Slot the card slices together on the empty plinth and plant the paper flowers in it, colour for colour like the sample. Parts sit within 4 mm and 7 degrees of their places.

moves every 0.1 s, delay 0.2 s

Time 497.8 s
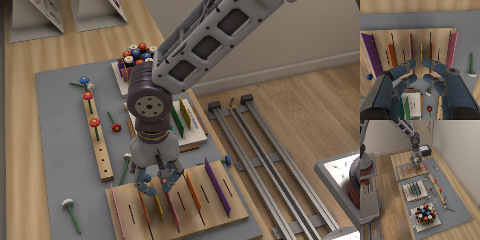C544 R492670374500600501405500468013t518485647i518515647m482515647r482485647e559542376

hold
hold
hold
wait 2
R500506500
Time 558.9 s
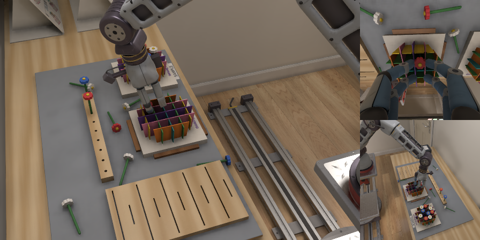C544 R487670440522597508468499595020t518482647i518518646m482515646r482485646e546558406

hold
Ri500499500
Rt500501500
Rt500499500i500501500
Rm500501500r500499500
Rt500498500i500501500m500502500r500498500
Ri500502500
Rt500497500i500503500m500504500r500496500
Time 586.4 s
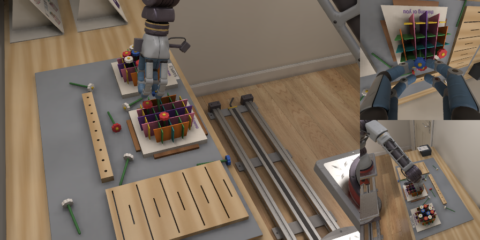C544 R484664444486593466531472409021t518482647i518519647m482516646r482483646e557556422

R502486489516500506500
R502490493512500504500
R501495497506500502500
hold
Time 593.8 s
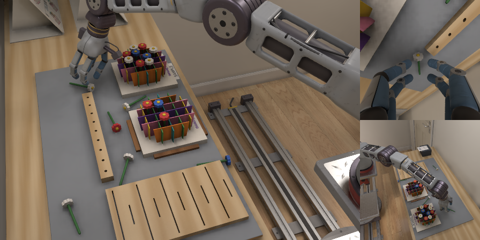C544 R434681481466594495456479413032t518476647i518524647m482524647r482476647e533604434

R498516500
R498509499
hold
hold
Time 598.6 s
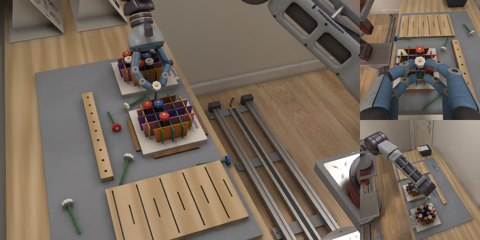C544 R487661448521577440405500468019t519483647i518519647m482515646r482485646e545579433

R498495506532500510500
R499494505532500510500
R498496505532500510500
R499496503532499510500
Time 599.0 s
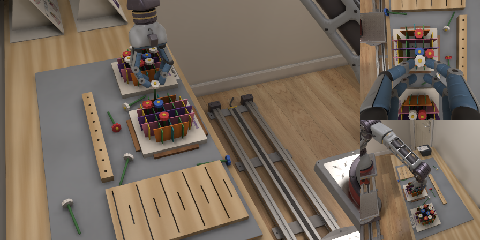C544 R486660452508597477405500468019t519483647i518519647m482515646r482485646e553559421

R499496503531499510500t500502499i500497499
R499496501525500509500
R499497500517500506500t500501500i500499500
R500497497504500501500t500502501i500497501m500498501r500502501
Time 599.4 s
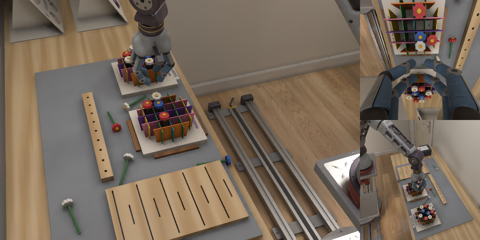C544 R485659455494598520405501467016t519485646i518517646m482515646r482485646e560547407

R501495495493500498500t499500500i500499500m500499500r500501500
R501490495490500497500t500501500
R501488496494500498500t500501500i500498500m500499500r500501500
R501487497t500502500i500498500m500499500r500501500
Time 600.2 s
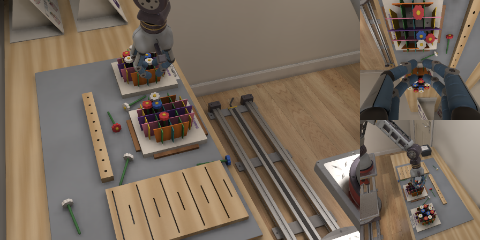C544 R485653453491597524405500467009t518488647i518513646m482513646r482487646e564543403

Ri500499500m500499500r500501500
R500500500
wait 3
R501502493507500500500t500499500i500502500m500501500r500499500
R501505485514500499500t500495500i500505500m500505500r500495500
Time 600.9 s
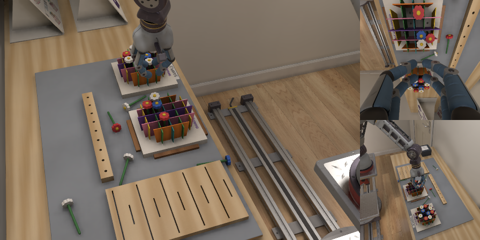C544 R485653453492597523405500467009t518487647i518512647m482513647r482487647e564543404

R501509479518499499500t500492500i500509500m500508500r500492500
R500513481517499500500t500490500i500510500m500510500r500490500
R500514487511499500500
R500513493504500500500
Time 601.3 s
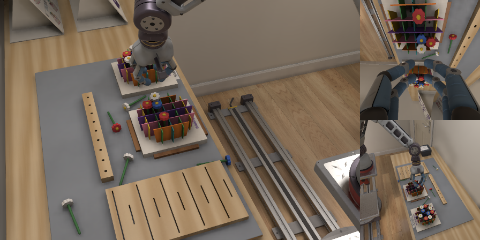C544 R486655448492591540406506467021t518481647i518518647m482518647r482482647e563542398

R501508499
hold
hold
hold
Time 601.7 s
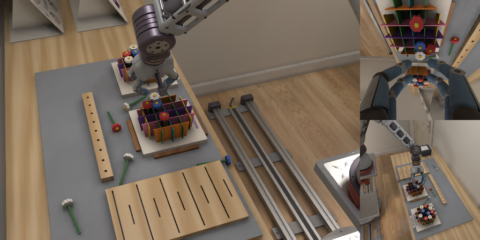C544 R486659445492588546406508468032t518476647i518524647m482523647r482477647e560543395

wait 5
R499500500
hold
hold
hold
R500508503500500499500
R499516505
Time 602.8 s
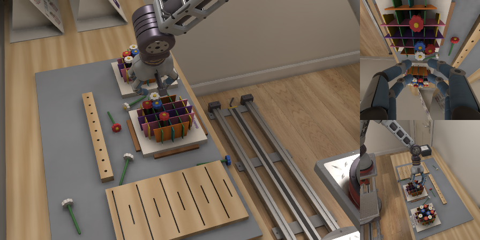C544 R486659445492589546406508468032t518476647i518524647m482523647r482476647e560543395

R498519505
R499515503500500499500
R500509502
hold
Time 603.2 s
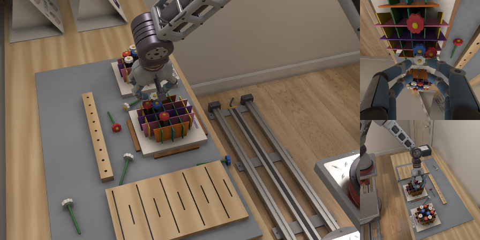C544 R485665447493589546406509468032t518476647i518524647m482523647r482476647e557546397

hold
R500501500t500502500i500499500m500497499r500503499
Rt500505500i500496500m500494499r500506499
Rt500508500i500492500
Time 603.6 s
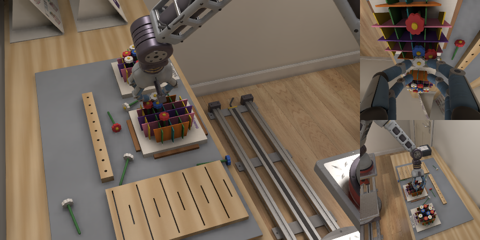C544 R486666447493589546406510468030t518476647i518522646m482523647r482477647e556547397

Rt500507500i500496500m500495500r500505500
Rt501500500i500501500m500496500r500504500
Ri500502500m500496500r500504500
Rt500502499i500499500m500498500r500502500
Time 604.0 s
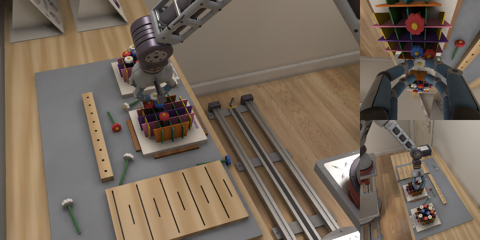C544 R486666447493589546406510468021t518481647i518518647m482517646r482482646e556547398

Rt500504499i500498500
Rm500501500r500499500
hold
Rt500502500
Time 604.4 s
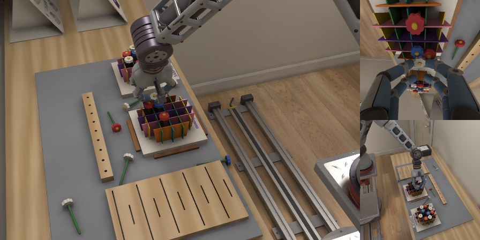C544 R486666447493589546406510468021t519482647i518519646m482515646r482485646e556547398

hold
hold
hold
R500493502498500501500
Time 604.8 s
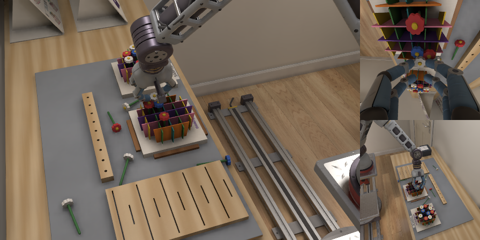C544 R486666447493589546406510468021t519482647i518519646m482516646r482484646e556547398

R500486503496501501500
R500480505493501501500
R500480506490500500500
R501479508489500501500
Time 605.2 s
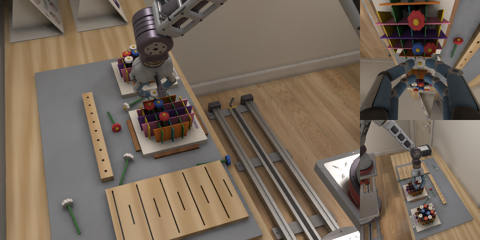C544 R486663448493590543406508468021t519482647i518519647m482516646r482484646e558546398

R500480508489501501500
R501483506490501501500
R500487505492500501500
R500491503495500501500
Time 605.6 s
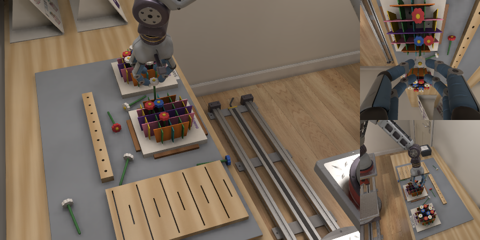C544 R486655450492595529405502468021t519482647i518519647m482516646r482484646e562543401

R500497501498500500500
hold
hold
hold
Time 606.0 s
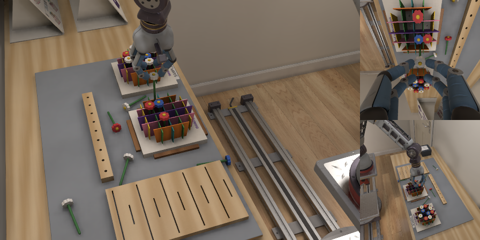C544 R486652451492597523405499468021t519482647i518519647m482516646r482484646e564543403

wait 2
R500507501
R500515502
R501521502
R501522502
R501521502
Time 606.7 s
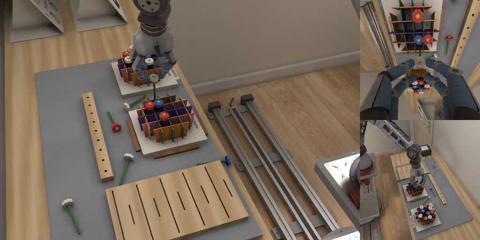C544 R486655451492597523405499468020t519482647i518519647m482516646r482484646e563543403

R500520502
R500516501
R500512500
R501508500
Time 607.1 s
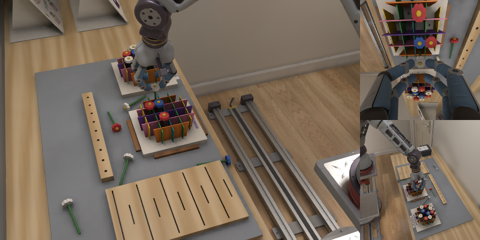C544 R486663452492597523405500468020t519483647i518519647m482516646r482484646e560546405

R500506500
R500504500
hold
hold
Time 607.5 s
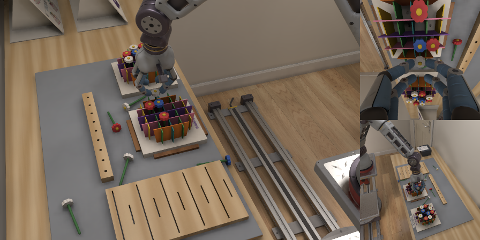C544 R486667452492597523405500468020t519483647i518519647m482516646r482484646e558548406

hold
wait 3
R500501497503500500500
R500503495506500500500
R500504495
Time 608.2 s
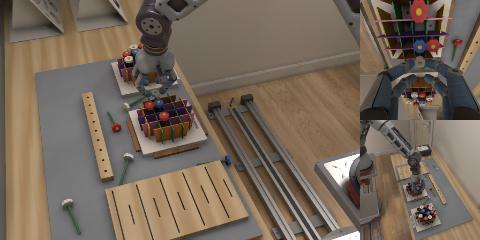C544 R486668452492597523405500468020t519483647i518519647m482516646r482484646e558548406

R500504499
R500503500
hold
hold
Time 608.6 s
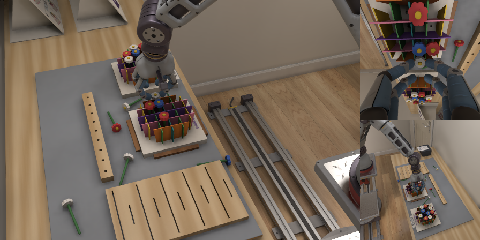C544 R486669451492596528405501468020t519483647i518519647m482516646r482484646e557548405

hold
Rt500501500i500499500
Rt500499500i500501500
Rm500501500r500499500
Rt500498500i500501500m500502500r500498500
Ri500502500
Rt500497500i500503500m500504500r500496500
Rt500496500i500504500m500505500r500495500
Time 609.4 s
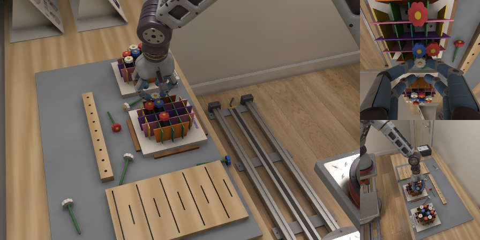C544 R486669451492596528405501468023t519481647i518520647m482517646r482483646e557548405

Ri500502500m500505500r500495500
hold
hold
hold
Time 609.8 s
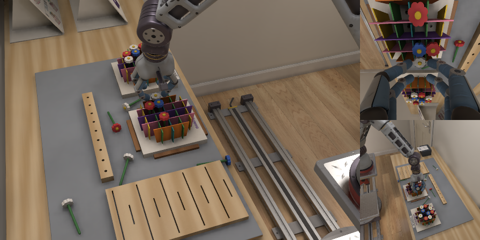C544 R486669451492596528405501468030t519477647i518523647m482522646r482478646e557548405

hold
R498489497
R495480493500503501500t500499500i500501500m500501500r500499500
R490481484496517503500
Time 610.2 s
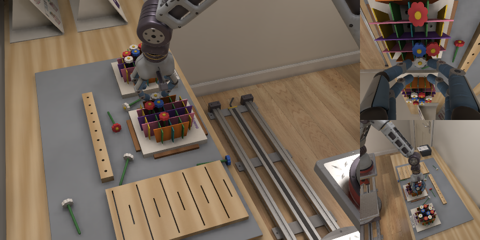C544 R486669451492596528405501468031t519477647i518523647m482523646r482477646e557548405

R485492476492533505500
R479500468489544506500
R476505463489547505500
R475508461489548503500
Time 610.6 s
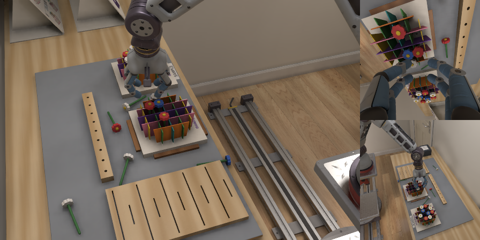C544 R482663444495597524400495497032t519476647i518524647m482524647r482476647e557547402

R475508460489549502500
R475507460488549501500
R475508459488549500500
R474508459489549497500
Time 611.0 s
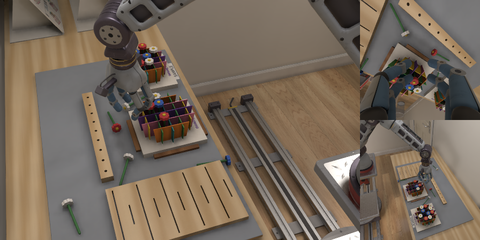C544 R472666427502600509421496561032t519476647i518524647m482524647r482476647e549553399

R474508459489548494500
R473508458488548492500
R473509458488548490500
R473510456489547487500
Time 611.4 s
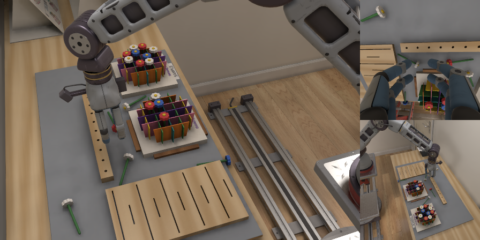C544 R462669410507599490477511597032t519476647i518524647m482524647r482476647e540562397

R473509456489546484500
R472509455489545481500
R472510456489543479500
R475512461490538479500
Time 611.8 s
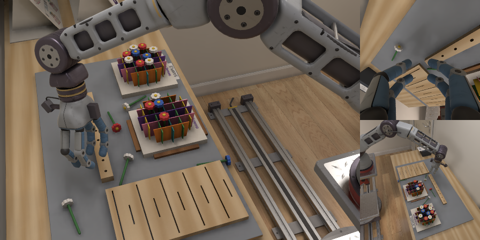C544 R451672391513594468543523587032t519476647i518524647m482524647r482476647e530574395

R480514469492531481500
R487516480495519487500
R494516490
R498510497
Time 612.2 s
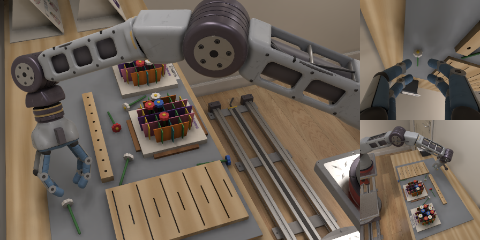C544 R442677376518585450583514553032t519476647i518524647m482524647r482476647e520593394

hold
hold
hold
hold
hold
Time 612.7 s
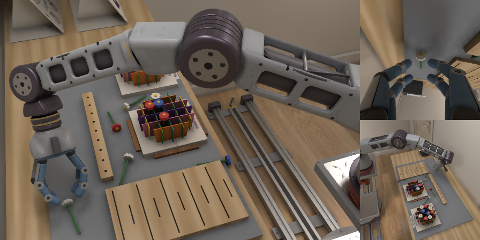C544 R441680374519584449585512551032t519476647i518524647m482524647r482476647e518598393

hold
R501508498
R502516496500501500500
R502520494
R502516495
R501510497
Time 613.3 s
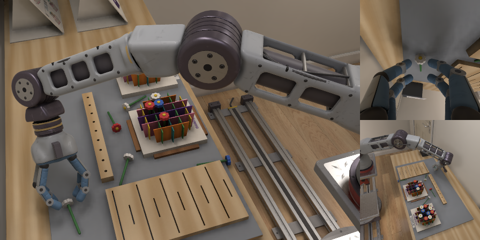C544 R442684373518584448586512550032t519476647i518524647m482524647r482476647e518599393

hold
hold
Rt500503499i500498500m500498500r500502500
Rt500507499i500495500m500495500r500505500
Rt500510500i500492500m500492500r500508500
